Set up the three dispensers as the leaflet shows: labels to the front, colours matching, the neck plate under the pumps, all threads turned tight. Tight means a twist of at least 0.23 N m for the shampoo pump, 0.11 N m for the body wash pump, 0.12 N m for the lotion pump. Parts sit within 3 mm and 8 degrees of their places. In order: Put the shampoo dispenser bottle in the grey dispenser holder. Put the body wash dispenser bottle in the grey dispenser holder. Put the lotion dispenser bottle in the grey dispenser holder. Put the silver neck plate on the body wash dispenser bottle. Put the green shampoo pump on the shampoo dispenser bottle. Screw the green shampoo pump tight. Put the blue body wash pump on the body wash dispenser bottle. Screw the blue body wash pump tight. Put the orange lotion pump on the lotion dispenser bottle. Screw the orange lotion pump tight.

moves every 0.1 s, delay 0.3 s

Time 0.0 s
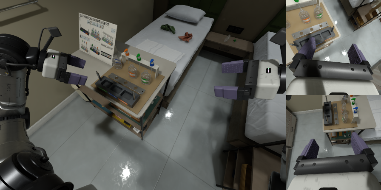C557 R561560307429552548551492585094e604596230 L445571325574563524537493407094e364604289 E534556

hold
B500502500
B500507501
B500514502
B500521503
B500529504
B499535506
B499541507
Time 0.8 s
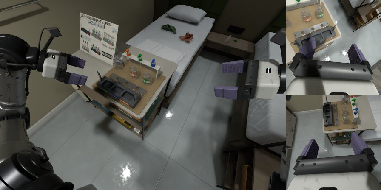C557 R561560307429552548551492585094e605596229 L445571325574563524537493407094e365604289 E534556

B500547507
B501553507
B501557508
B501562510
B501565510
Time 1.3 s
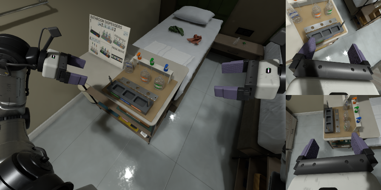C557 R561560306429552548551492585094e606596228 L445571325574563524537493407094e366604288 E534556

B502569510
B503571511
B503572511
B504573511
B505574511
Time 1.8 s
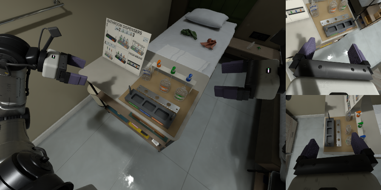C557 R561560307429552548551492585094e607596227 L445571325574563524537493407094e367604287 E534556

B505574511
B506572511
B506570511
B506568511
B507565510
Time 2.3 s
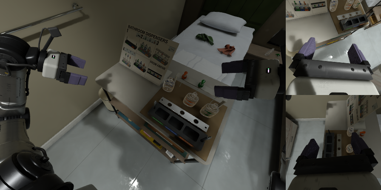C557 R561560307429552548551492585094e607596227 L445571325574563524537493407094e367604287 E534556

B507561509
B506556508
B506551508
B506545507
B506539506
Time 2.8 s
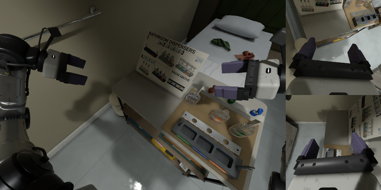C557 R561560307429552548551492585094e606596227 L444571325574563525537493407094e367604287 E534556

B505533505
B504527504
B503521503
B502513502
B501506501
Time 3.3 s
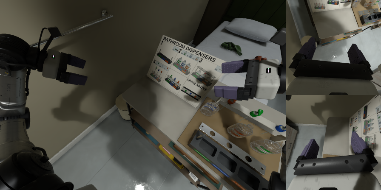C557 R561560307429552548551492585094e605596228 L444571325574563524537493407094e365604288 E534556

hold
hold
hold
hold
hold
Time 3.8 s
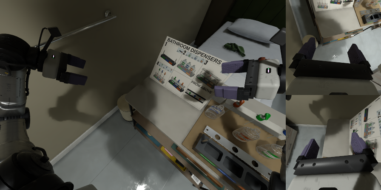C557 R561560307429552548551492585094e604596230 L445571325574563524537493407094e364604289 E534556

E489499
E467496
E437493
E405490
E377487
